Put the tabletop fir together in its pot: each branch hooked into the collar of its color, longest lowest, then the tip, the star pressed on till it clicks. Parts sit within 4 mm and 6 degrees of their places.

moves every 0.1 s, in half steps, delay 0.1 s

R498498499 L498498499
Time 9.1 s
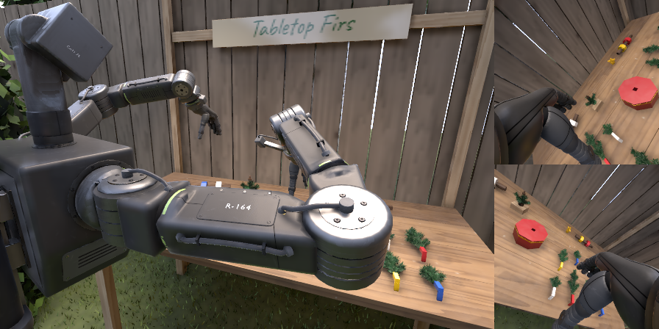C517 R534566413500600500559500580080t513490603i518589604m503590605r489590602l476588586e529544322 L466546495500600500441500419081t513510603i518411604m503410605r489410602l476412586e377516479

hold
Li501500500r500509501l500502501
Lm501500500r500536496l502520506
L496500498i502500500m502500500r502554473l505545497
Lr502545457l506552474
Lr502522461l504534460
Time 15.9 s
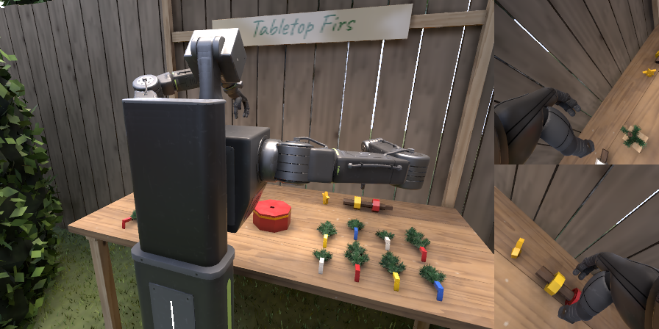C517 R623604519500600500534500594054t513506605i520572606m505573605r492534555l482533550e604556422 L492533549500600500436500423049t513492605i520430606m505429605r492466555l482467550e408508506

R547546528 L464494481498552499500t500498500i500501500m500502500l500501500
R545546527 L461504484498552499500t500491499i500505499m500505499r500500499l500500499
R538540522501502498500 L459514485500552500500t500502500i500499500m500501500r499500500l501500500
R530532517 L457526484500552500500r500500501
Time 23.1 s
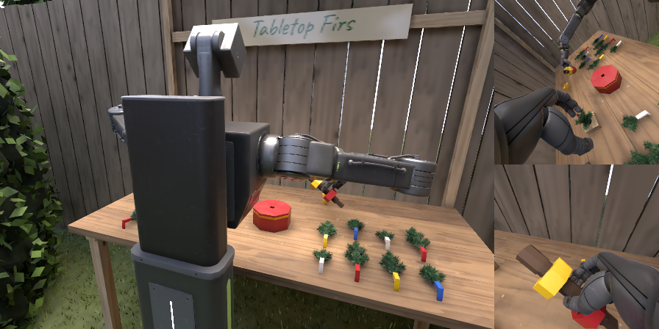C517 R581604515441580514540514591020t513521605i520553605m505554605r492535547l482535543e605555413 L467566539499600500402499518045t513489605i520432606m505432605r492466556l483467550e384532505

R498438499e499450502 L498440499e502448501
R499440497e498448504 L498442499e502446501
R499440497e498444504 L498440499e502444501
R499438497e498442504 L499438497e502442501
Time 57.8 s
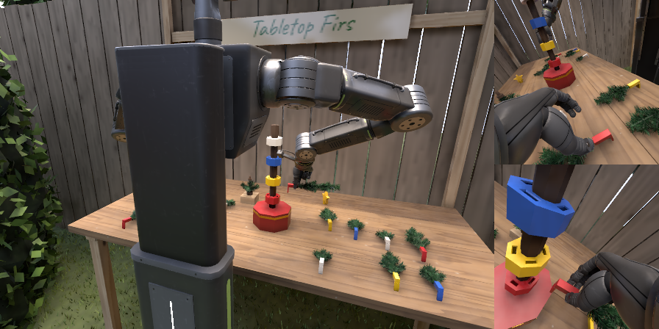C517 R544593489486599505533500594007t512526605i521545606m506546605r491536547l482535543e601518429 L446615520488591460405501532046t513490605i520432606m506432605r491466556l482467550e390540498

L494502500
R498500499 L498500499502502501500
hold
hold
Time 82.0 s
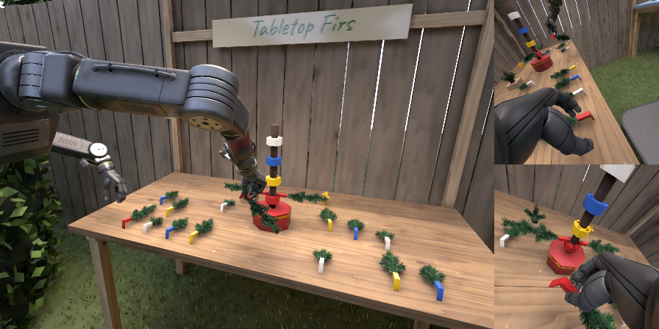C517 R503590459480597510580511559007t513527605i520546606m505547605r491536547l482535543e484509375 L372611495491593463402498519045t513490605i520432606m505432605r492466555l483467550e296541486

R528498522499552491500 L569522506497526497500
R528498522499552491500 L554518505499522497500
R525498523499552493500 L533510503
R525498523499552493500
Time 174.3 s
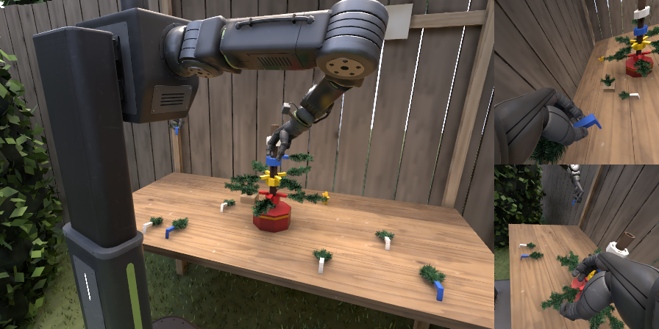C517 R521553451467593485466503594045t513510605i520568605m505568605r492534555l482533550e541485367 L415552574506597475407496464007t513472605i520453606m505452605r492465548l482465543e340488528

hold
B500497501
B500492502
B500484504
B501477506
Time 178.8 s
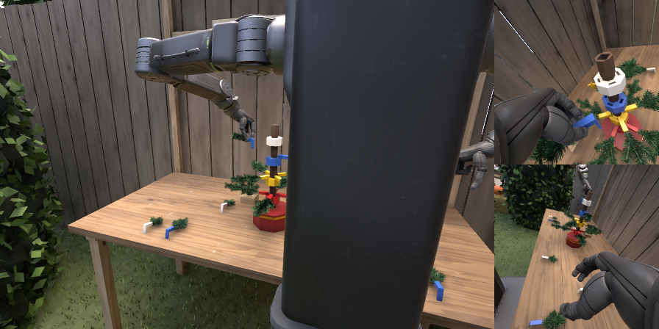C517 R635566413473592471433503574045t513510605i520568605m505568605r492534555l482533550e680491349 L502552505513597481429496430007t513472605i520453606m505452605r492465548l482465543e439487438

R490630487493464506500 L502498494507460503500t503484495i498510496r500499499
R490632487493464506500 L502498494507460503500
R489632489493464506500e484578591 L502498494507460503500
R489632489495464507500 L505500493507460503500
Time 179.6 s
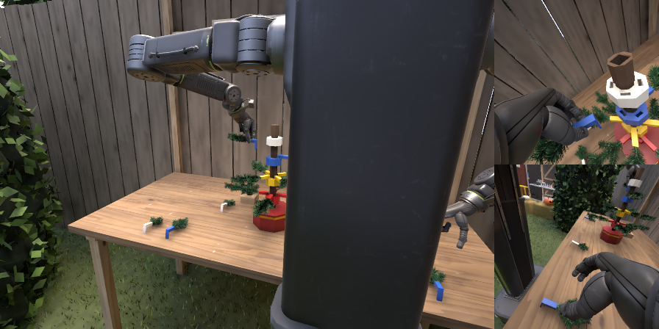C517 R633607410480587455409501542045t513510605i520568605m505568605r492534555l482533550e673517375 L504553504514599494462499407007t513473605i521454606m505452605r492464547l482465542e438487435

R494558493 L524518488
hold
hold
R499502497500498500500
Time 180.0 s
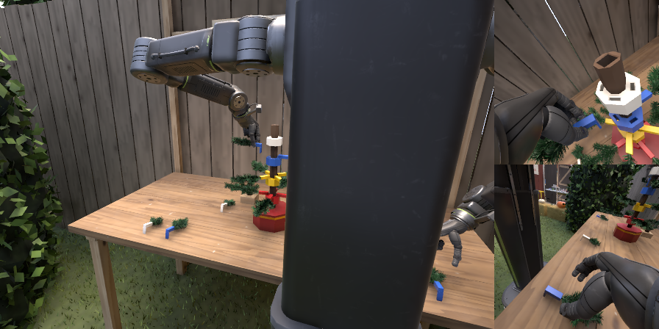C517 R632616409483586452406500534045t513510605i520568605m505568605r492534555l482533550e670522378 L508556503514599494465500406007t513473605i521454606m505452605r492464547l482465542e439488437

hold
hold
hold
R494514493t500503500i500497500m500498500 L514498493503494499500
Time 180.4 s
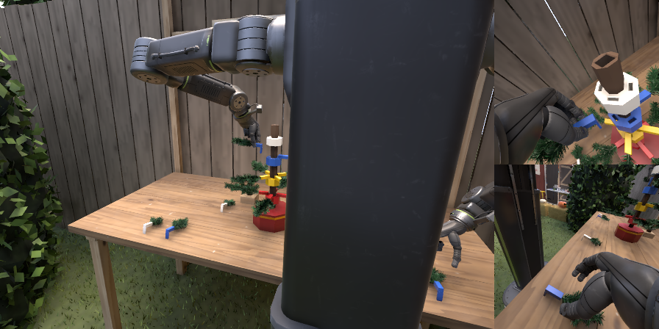C517 R632616409483586452406500533045t513510605i520568605m505568605r492534555l482533550e669522379 L508556502515599494466500406007t513473605i521454606m505452605r492464547l482465542e439488437

R488528487t500505500i500495500m500495500e489514506 L527496487503490497500
R483542478t500505500e484524508 L538496481503486497500
R480548475t500505500i500495500m500495500 L541496480503486497500
R483548473t500504500i500496500m500496500 L530502484503488499500
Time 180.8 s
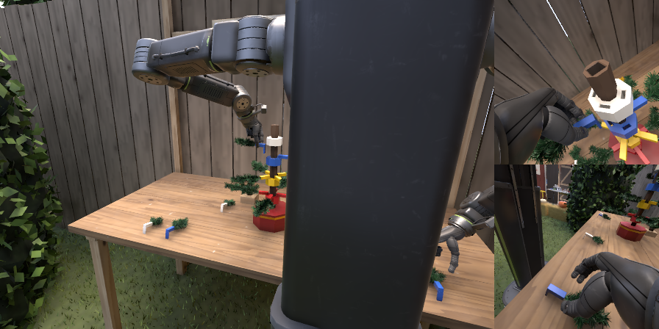C517 R630622406483586452406500533035t513515605i520563605m505563605r492534555l482533550e667525380 L513556500516599497471502404007t513473605i521454606m505452605r492464547l482465542e440489439

R486544475t500504500i500496500m500496500 L517508490
R491536479t500504500i500496500m500496500 L507516494
R492530482t500504500i500496500m500496500 L502522496
Rt500505500i500496500m500496500 L501528498
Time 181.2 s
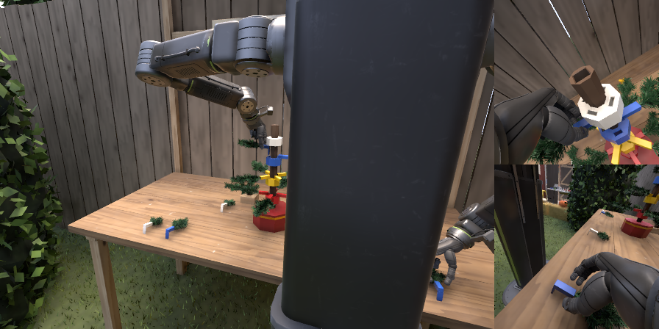C517 R628628403483586452406500534026t513519605i520558605m505558605r492534555l482533550e664530379 L515558499516599498474502403007t513473605i521454606m505452605r492464547l482465542e441490440

R497510492t500505500i500496500m500496500 L501532498
Rt500505500i500496500m500496500 L501536498
Rt500505500i500496500m500496500 L499536497
Rt500505500i500496500m500496500 L499526497
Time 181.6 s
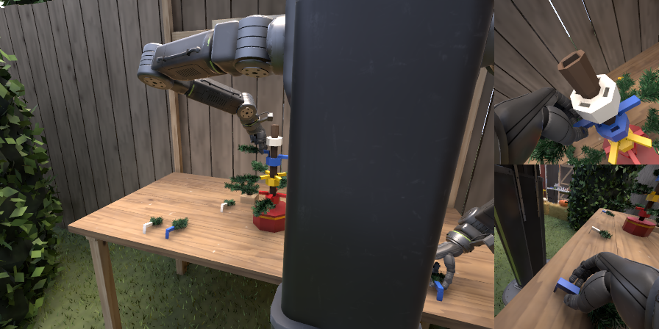C517 R628629402483586452406500533016t513525605i520553605m505554605r492534555l482533550e664531379 L515563500516599498474502403007t513473605i521454606m505452605r492464547l482465542e442491442

Rt500505500i500496500m500496500 L499516497
Rt500505500i500496500m500496500 Lt504483494
Rt500502500i499495500m500495500
Rt500504499i499499500m500499500
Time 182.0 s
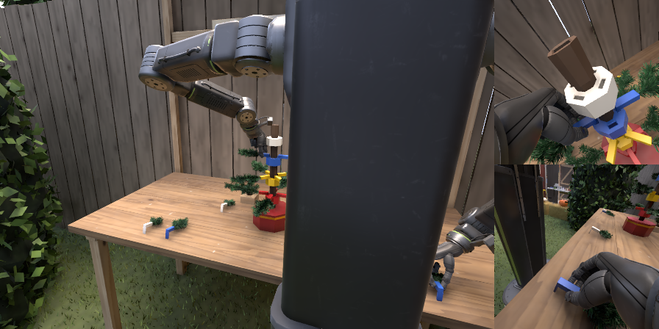C517 R628629402483586452406500533009t513528605i521550606m505550606r492534555l482533550e664530379 L515565500516599498474502403007t513473605i521454606m505452605r492464547l482465542e442492442

Rt500510496i499497498m500497498r500500499l500500499
Rt501516494i499495498m499495497r500500497l501500498
Rt501516494i499493497
Rm499493497l501500498
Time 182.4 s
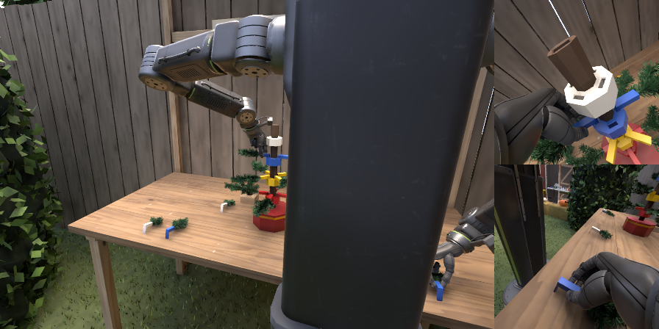C517 R628629402483586452406500533007t513530604i520550605m505550605r492534553l483533548e664531379 L515565500516599498474502403007t513473605i521454606m505452605r492464547l482465542e442492442

R501500498t501514495i498492497r500500498l501500498
Rr500500498
Rr500500498l500500498
hold
Rr500500498l500500498
R500500500
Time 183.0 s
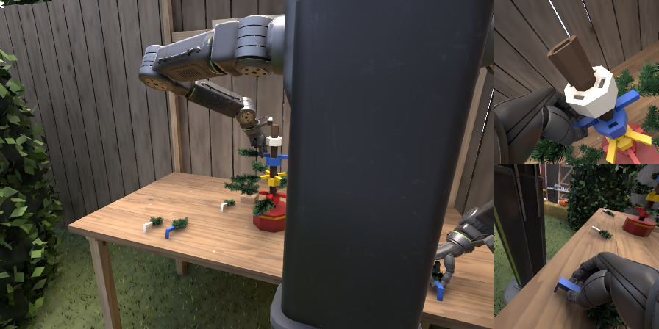C517 R628629402483586452406500533007t513530604i519550605m505550605r492534549l483533544e664531379 L515565500516599498474502403007t513473605i521454606m505452605r492464547l482465542e442492442

hold
R500498500r500501498l500501499 Lt502491498i499505499m500504499
R501492498 Lt499500500i500501500m500501500
R500480500 Lt500501500i500499500m500499500
R501460503500502500500 Lt500501500i500498500m500498500
R501446513500506500500 Lt501502499i500497499m500497499
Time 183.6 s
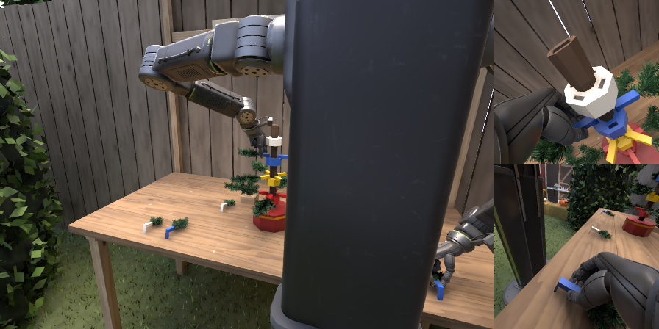C517 R628628402483586452406500534007t512530604i519550605m505550605r492535548l482534544e665529379 L515565500516599498474502403010t512475605i521453606m505451606r492464547l482465542e442492442

R506438526501514498500r499501499l500501499 L499498497t501502500i500497500m500497500
R507436542501520498500e528456496 L496490498t500507499i499489499m500492500r500501503l500501503
R508438553501524498500 L491478501t500511499i500485499m500487500
R510440560499528497500 L483460499499502497500t500514499i499483499m500484500r500502506l500502505
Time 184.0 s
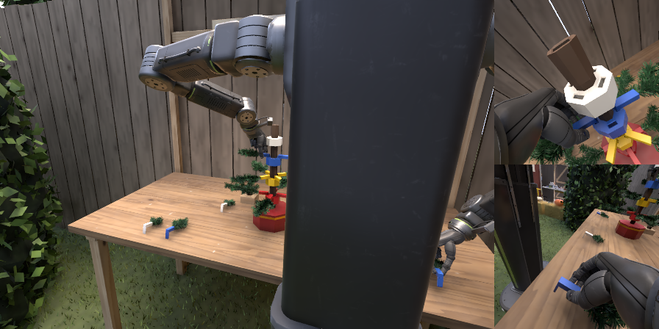C517 R629619407481587454408501540007t512530604i519550605m505550605r491535547l482535543e670522377 L515565500516599498474502403020t513479605i521446606m505445605r492464548l482465544e442492442

R511442563499530497500 L470440494499506497500t500509500m500489500r500500503l500501502
R511442563499530497500 L458430476497514497500r500500503
R511442563501530498500 L451432450493524495500r500500502l500500501
R511442563502530496500 L457448426490534494500
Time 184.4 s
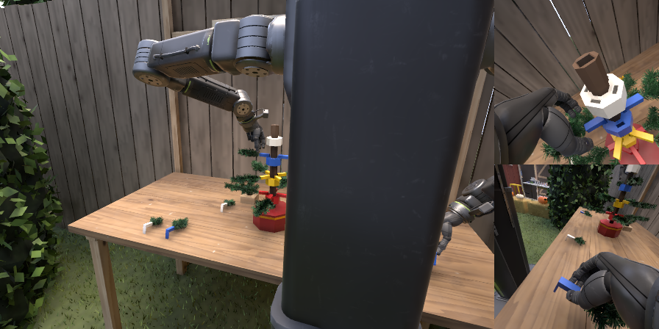C517 R631610417476587457416503554007t512530604i519550605m505550605r491535547l482535543e673517377 L510556498517598496470502404045t513489604i520432605m505432605r492465553l482467547e437487434

R511442563502530496500 L470464410489540491500r500500502
R510442565500530496500 L489484405489546489500r500501502l501500503e475484436
R513444564499530497500e511468509 L511502405487548488500e485494457
R510442565501530498500 L535518409487548488500
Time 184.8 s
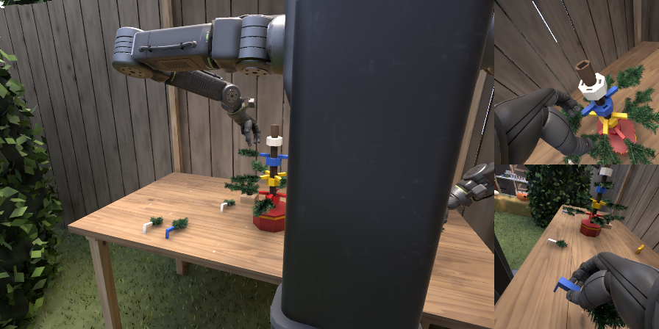C517 R632601427471587461426505567007t512530604i519550605m505550605r491535547l482535543e675513377 L506551485519597487451498413045t513490604i520432605m505432605r492466555l482467549e432484422

R513442564501530498500 L558532411485548489500
R511442563502530496500 L578544415487548490500
R511442563500532496500 L594552419487546490500
R511442563500530496500t501513495m500492496r500501500 L605554424489542491500
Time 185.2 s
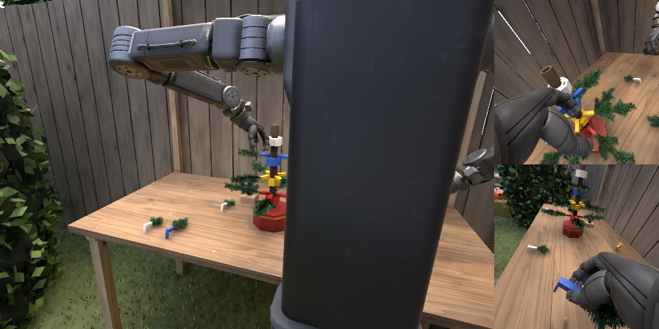C517 R634592438466588466437506578007t512530604i519550605m505550605r491535547l482535543e676508378 L514556471520595475430496428045t513490604i520432605m505432605r492466556l482467550e434486427

R509442562502530496500 L612556427489538491500
R509442562502530496500 L616554427490534492500
R509440562501530498500 L619548426492532493500
R512440561501530498500e505466519 L620542424492528493500e579556593
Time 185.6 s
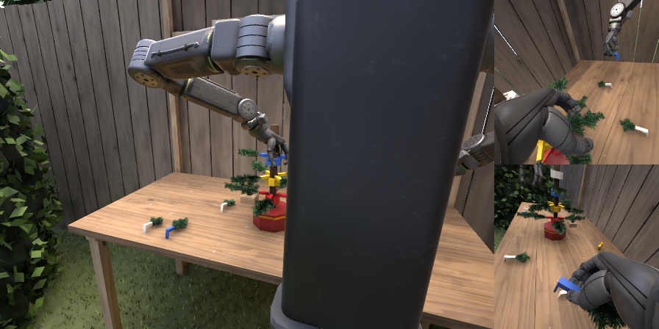C517 R635583448463589472451507587007t512530604i519550605m505550605r491536547l482535543e677503380 L532565460517592466417495445045t513490604i520432605m505432605r492466556l482467550e442493442

R510440560501530498500 L620534419492526493500
R510446556502528496500 L608524421493522495500
R506454548502524496500 L590514429495516496500
R503466534501518498500 L563506446497510497500
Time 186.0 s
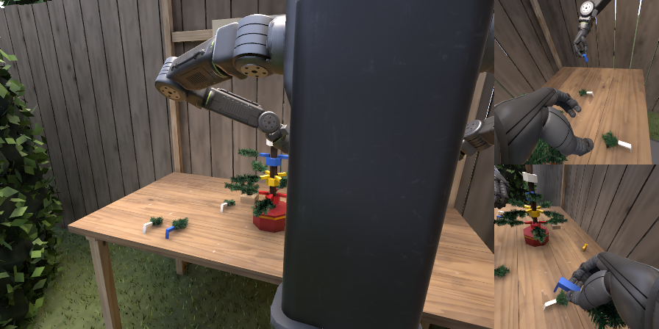C517 R637575458461589478466508594007t512530604i519550605m505550605r491536547l482535543e678498383 L549570448515590460410496457045t513490604i520432605m505432605r492466556l482467550e454502454

R501478518 L536502465499506497500
L516500483
hold
hold
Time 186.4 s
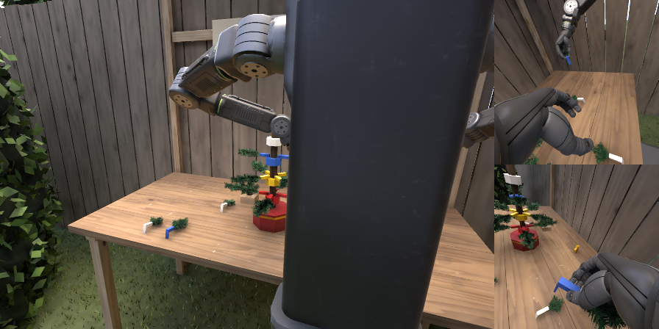C517 R637571461460589480471508595007t512530604i519550605m505550605r491536547l482535543e678497383 L556571443514590458408496460045t513490604i520432605m505432605r492466556l482467550e458505456

hold
hold
B499503499
B496508496
B493514493
